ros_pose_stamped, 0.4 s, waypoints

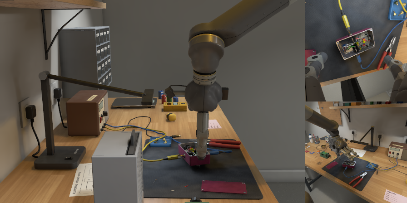R 333 506 962, 22 -22 -95, 61 -73 31, 138, tips 0 -82 176, 30 124 157, 0 79 178, -30 125 157. Camera -304 1285 1289, 71 -66 -22, -68 -73 -2
pose: {position: {x: 0.3332, y: 0.5057, z: 0.9616}, orientation: {x: 0.927, y: 0.339, z: 0.067, w: 0.143}}
gripper: {position: 0.1376}
thumb: {thumb_x: 0.0000, thumb_y: -0.0818, thumb_z: 0.1758}
index: {index_x: 0.0303, index_y: 0.1245, index_z: 0.1570}
middle: {middle_x: 0.0000, middle_y: 0.0791, middle_z: 0.1781}
ring: {ring_x: -0.0303, ring_y: 0.1245, ring_z: 0.1571}

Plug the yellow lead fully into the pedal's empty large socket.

pose: {position: {x: 0.3410, y: 0.5058, z: 0.9593}, orientation: {x: 0.969, y: 0.208, z: 0.050, w: 0.121}}
gripper: {position: 0.1373}
thumb: {thumb_x: 0.0000, thumb_y: -0.0817, thumb_z: 0.1757}
index: {index_x: 0.0303, index_y: 0.1248, index_z: 0.1567}
middle: {middle_x: 0.0000, middle_y: 0.0790, middle_z: 0.1780}
ring: {ring_x: -0.0303, ring_y: 0.1242, ring_z: 0.1579}
